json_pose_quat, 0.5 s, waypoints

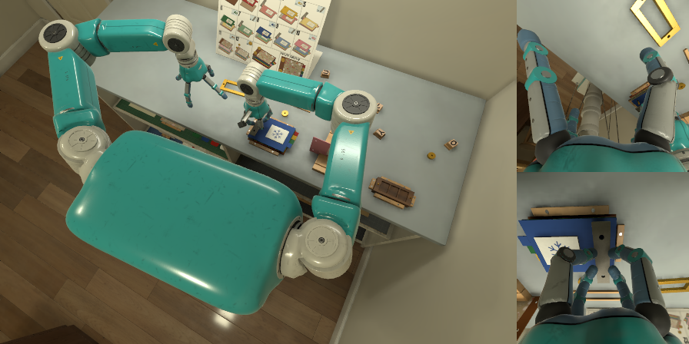R 410 28 66, 0 -2 -100, 78 62 -1, 27, tips 0 -20 122, 19 0 123, 0 21 123, -20 0 123. L 408 230 159, 0 0 -100, 100 -9 0, 124, tips 0 69 123, 92 0 112, 0 -69 123, -96 0 109. Base. Camera -12 -202 845, 29 19 -94, 39 -92 -6
{"right": {"position": [0.410, 0.028, 0.066], "rotation": [0.002, 0.435, 0.900, -0.008], "gripper": 0.027, "thumb": [0.000, -0.020, 0.122], "index": [0.019, 0.000, 0.123], "middle": [0.000, 0.021, 0.123], "ring": [-0.020, 0.000, 0.123]}, "left": {"position": [0.408, 0.230, 0.159], "rotation": [0.001, 0.738, 0.675, -0.001], "gripper": 0.124, "thumb": [0.000, 0.069, 0.123], "index": [0.092, 0.000, 0.112], "middle": [0.000, -0.069, 0.123], "ring": [-0.096, 0.000, 0.109]}, "base": [0.000, 0.000, 0.000]}

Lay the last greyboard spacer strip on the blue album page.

{"right": {"position": [0.412, 0.037, 0.064], "gripper": 0.012, "thumb": [0.000, -0.013, 0.120], "index": [0.008, 0.000, 0.118], "middle": [0.000, 0.010, 0.118], "ring": [-0.007, 0.000, 0.118]}, "left": {"position": [0.408, 0.230, 0.158], "gripper": 0.123, "thumb": [0.000, 0.068, 0.123], "index": [0.096, 0.000, 0.108], "middle": [0.000, -0.068, 0.123]}}
